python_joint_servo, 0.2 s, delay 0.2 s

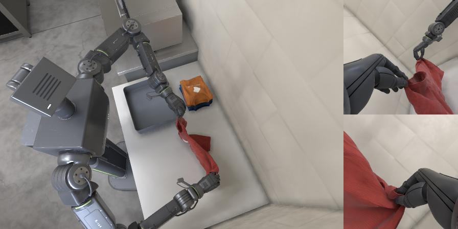R joints 28 50 -45 96 47 -11 7, 596 -185 254, 52 32 -80, 68 42 61, 0, tips 11 34 105, 18 42 105, 1 41 106, -10 38 102, -23 40 92. L joints 73 67 -93 135 24 -23 53, 440 82 358, 32 -39 -86, -55 67 -50, 0, tips 14 -38 105, 19 -45 106, 2 -39 106, -10 -38 102, -23 -40 91. Torso joints 897. Base. Camera 441 -277 1208, -4 40 -92, 100 -1 -5
right.servo_j([0.490, 0.865, -0.791, 1.684, 0.824, -0.193, 0.118])
right.gripper.move(0.000)
right.move_thumb(0.011, 0.034, 0.105)
right.move_index(0.018, 0.042, 0.105)
right.move_middle(0.001, 0.041, 0.106)
right.move_ring(-0.010, 0.038, 0.102)
right.move_little(-0.023, 0.040, 0.092)
left.servo_j([1.279, 1.169, -1.621, 2.353, 0.412, -0.403, 0.934])
left.gripper.move(0.000)
left.move_thumb(0.014, -0.038, 0.105)
left.move_index(0.019, -0.045, 0.106)
left.move_middle(0.002, -0.039, 0.106)
left.move_ring(-0.010, -0.038, 0.102)
left.move_little(-0.023, -0.040, 0.091)
torso.move(0.897)
base.move(0.000, 0.000, 0.000)

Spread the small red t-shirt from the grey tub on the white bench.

right.servo_j([0.341, 0.952, -0.699, 1.792, 0.779, -0.208, 0.164])
right.move_thumb(0.015, 0.059, 0.093)
right.move_index(0.016, 0.027, 0.098)
right.move_middle(0.004, 0.032, 0.102)
right.move_ring(-0.010, 0.039, 0.102)
left.servo_j([1.050, 1.142, -1.542, 2.414, 0.156, -0.442, 1.034])
left.move_thumb(0.016, -0.064, 0.093)
left.move_index(0.016, -0.028, 0.099)
left.move_middle(0.004, -0.032, 0.102)
left.move_little(-0.023, -0.041, 0.091)
